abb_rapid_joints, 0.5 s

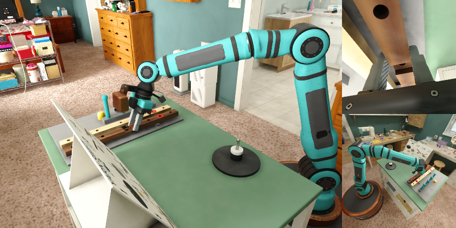R joints 52 13 92 19 56 -48, 592 -594 38, 40 -9 -91, 22 98 0, 32. Camera 1105 103 555, -63 -60 -48, -68 73 -3
MoveAbsJ [52.5,13.2,92.4,18.8,56.5,-47.9], vmax, fine, tool0;
g_MoveTo 31.6;

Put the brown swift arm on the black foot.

MoveAbsJ [52.1,11.9,90.6,17.3,58.4,-44.6], vmax, fine, tool0;
g_MoveTo 0.0;
